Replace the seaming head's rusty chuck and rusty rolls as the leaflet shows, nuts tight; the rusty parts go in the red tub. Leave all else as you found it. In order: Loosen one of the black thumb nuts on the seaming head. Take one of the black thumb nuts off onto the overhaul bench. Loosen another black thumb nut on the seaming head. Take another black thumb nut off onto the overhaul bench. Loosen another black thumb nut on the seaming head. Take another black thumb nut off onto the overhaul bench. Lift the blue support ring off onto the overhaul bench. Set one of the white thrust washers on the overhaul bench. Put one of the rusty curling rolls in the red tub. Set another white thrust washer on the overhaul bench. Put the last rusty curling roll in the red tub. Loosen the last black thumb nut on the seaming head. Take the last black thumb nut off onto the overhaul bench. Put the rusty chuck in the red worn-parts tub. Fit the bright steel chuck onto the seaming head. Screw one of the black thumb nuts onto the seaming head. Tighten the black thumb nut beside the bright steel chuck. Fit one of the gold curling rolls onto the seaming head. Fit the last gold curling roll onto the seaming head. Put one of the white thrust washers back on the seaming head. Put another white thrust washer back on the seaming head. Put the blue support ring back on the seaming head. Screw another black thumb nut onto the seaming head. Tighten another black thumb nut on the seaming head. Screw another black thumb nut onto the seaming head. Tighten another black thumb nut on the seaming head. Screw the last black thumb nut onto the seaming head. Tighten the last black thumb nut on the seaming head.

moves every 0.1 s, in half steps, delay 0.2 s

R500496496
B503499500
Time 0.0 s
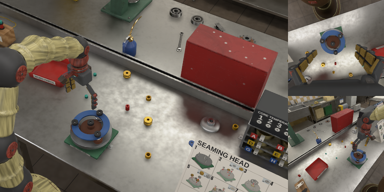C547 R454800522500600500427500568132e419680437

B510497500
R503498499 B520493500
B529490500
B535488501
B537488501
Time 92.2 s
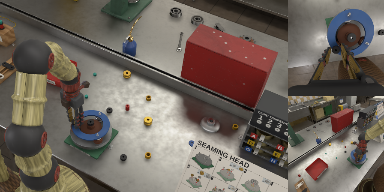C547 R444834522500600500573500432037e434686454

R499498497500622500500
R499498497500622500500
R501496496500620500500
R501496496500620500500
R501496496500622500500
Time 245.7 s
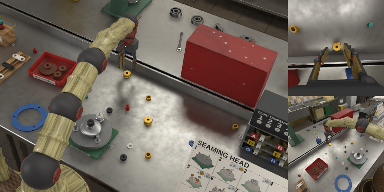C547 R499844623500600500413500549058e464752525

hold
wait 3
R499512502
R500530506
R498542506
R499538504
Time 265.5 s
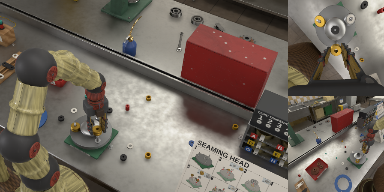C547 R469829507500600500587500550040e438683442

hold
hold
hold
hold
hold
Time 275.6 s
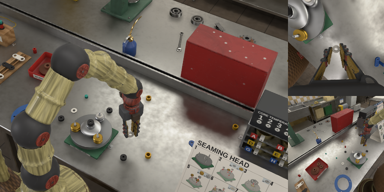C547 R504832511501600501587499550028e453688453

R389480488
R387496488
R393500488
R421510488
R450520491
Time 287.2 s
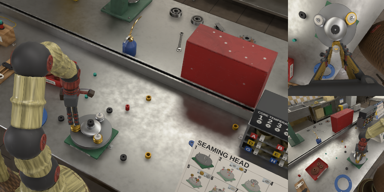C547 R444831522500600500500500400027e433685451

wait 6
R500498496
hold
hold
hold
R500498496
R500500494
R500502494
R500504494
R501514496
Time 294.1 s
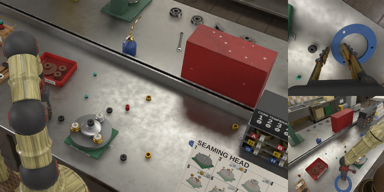C547 R401859548500600500400500499050e415706488

hold
hold
hold
R499498497
hold
hold
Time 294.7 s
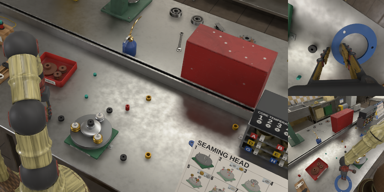C547 R401859548500600500400500500037e415706488

hold
hold
hold
hold
hold
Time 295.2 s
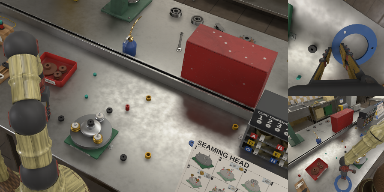C547 R401859548500600500400500499033e415706488

R500476496
R500450496
R500416500502500501500
R501398498
R503384499
R511384494
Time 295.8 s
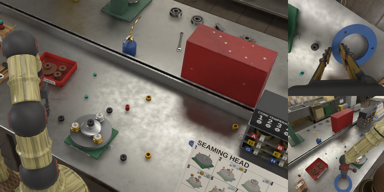C547 R401849548500600500400500499033e417698480

R537400487
R565422476
R591454465
R603476461
R609492457
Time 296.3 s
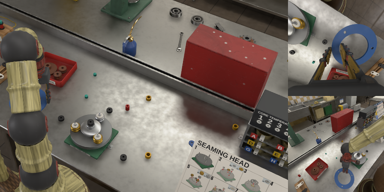C547 R408827546500600501400500499033e422690467

R609496459
R607498456
R609496457
R609496457
R611496458
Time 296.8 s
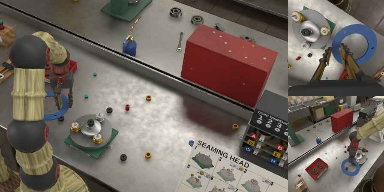C547 R437825536499600500400499499033e433686457

R609496457
R609496459
R607496458
R601498462
R576508470
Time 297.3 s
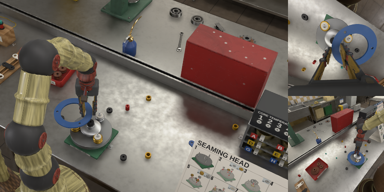C547 R464825526499600500400499499033e440685453

R547518480
R520524488
R506520496
R501512498
hold
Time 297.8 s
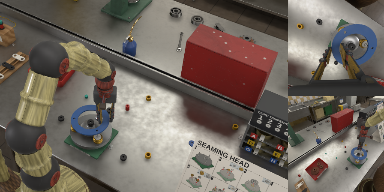C547 R478829521500600500400500500033e445687455

hold
hold
hold
hold
R499496497501500503500
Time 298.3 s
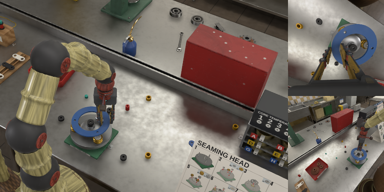C547 R478830521501600500400501500033e445687455

hold
hold
hold
R500498500500498500500
R500500500
R498502499500498500500
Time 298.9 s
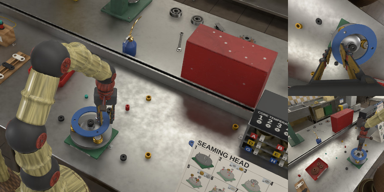C547 R478831522500600500400500499033e445687455

R499502497
R499504497
R500504496
R500504496
hold
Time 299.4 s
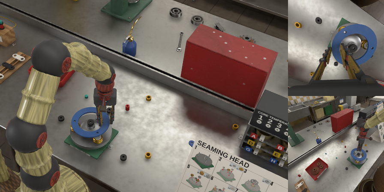C547 R478832522500600500400500498033e445688457

R501498498
hold
hold
hold
R500506496
R500514496
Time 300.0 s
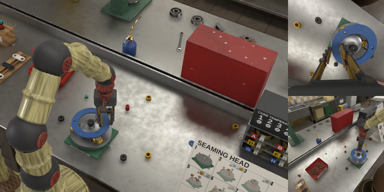C547 R478833522500600500400500498033e446688457

R500518496
R501514498
hold
hold
hold
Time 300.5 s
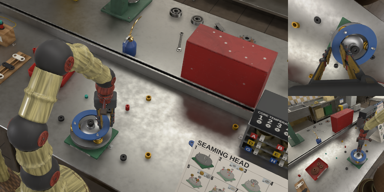C547 R478837522500600500400500498033e447689460

R499498497
R499500497500500500513
hold
hold
hold
hold
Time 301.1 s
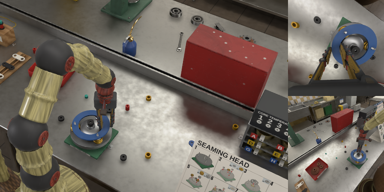C547 R478837522500600500400500498038e447690460

hold
R501492496
R501474496
R500454500502496501500
R499440513502480501500
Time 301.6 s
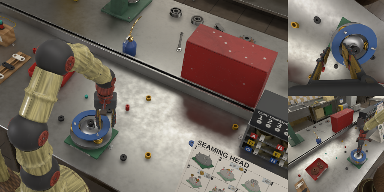C547 R478837522500600500400500498046e447690460

R501438530500462500500
R504458566500448500500
R506482595500440500500
R505500612500436500500
R507500614500434500500
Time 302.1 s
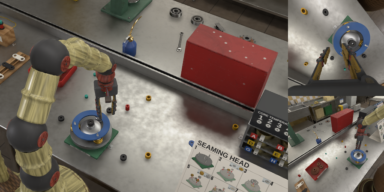C547 R478825534500600500406500466046e446688461

R505510607502432501500
R504528594502428501500
R500562565503426499500
R501588535504428500500
R499594508504440500500
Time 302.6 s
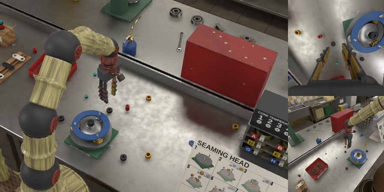C547 R479831559500600499442499418046e450698482

R501580498504454500500
R500558494503472499500
R500538494502486501500
R500516496
hold
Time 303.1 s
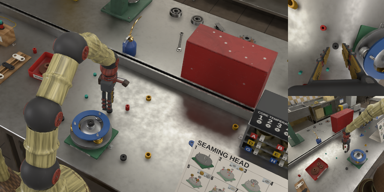C547 R479849561500600500474500403046e453706490

hold
hold
hold
R501498498
hold
hold
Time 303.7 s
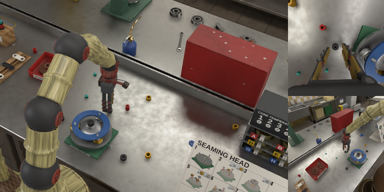C547 R479851561500600500475500403046e453708491

hold
R500506500
R499516502
R499524502
R500522500
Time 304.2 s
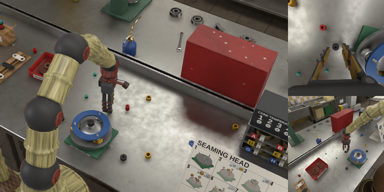C547 R479853561500600500475500403046e454709492

R499520497
R500516496
R500510496
hold
hold
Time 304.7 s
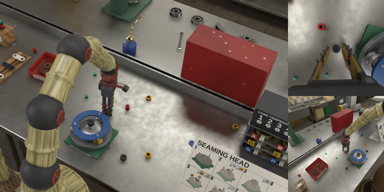C547 R479858562499600500475500403046e454712494

hold
R499498497501500498473
hold
R500496496500500500500
hold
hold
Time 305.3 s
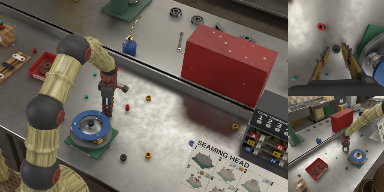C547 R479858562500600500475500403046e454712495

hold
hold
hold
hold
hold
